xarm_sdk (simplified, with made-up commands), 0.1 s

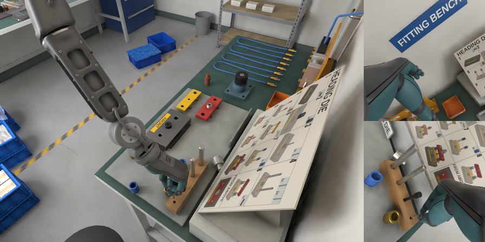R 398 -614 93, 17 -30 -94, 86 51 -1, 0, tips 15 39 124, 16 55 126, 6 44 66, -10 41 58. L 457 -57 497, 0 0 -100, -100 0 0, 96, tips 15 12 123, 21 -106 124, 4 -106 125, -13 -107 122. Camera 571 -803 658, -39 55 -74, 83 56 -3
right.set_servo_cartesian([397.7, -614.1, 93.5, -179.4, 20.2, 120.6])
right.set_gripper_position(0)
right.move_thumb(14.8, 39.1, 124.4)
right.move_index(16.1, 54.9, 125.7)
right.move_middle(6.4, 43.5, 65.8)
right.move_ring(-10.0, 41.4, 57.6)
left.set_servo_cartesian([456.7, -57.3, 496.7, 180.0, 0.0, -89.9])
left.set_gripper_position(850)
left.move_thumb(15.1, 12.0, 123.1)
left.move_index(21.1, -105.7, 124.2)
left.move_middle(4.0, -106.3, 125.3)
left.move_ring(-12.5, -106.8, 121.6)

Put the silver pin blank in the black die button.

right.set_servo_cartesian([379.6, -592.1, 111.5, -179.4, 20.2, 123.1])
right.move_thumb(16.1, 48.3, 121.6)
right.move_index(17.2, 46.2, 122.4)
right.move_middle(6.4, 43.5, 63.2)
right.move_ring(-10.0, 42.2, 55.9)
left.set_servo_cartesian([456.3, -57.0, 496.5, 180.0, 0.0, -89.9])
